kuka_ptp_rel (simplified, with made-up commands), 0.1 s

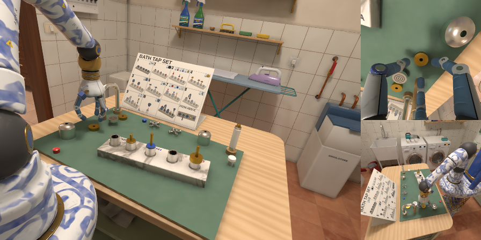R joints -52 36 -29 101 22 50 -75, 468 233 68, -1 0 -100, 4 100 0, 52, tips 0 -34 147, 30 17 146, -29 17 147. Torso joints 539. Base. Camera -48 -334 440, 84 33 -44, 42 -90 13

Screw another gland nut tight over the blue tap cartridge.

PTP_REL {A1 0.18, A2 0.50, A3 0.33, A4 0.28, A5 0.31, A6 -0.76, A7 -0.19}
GRIP(51.6)
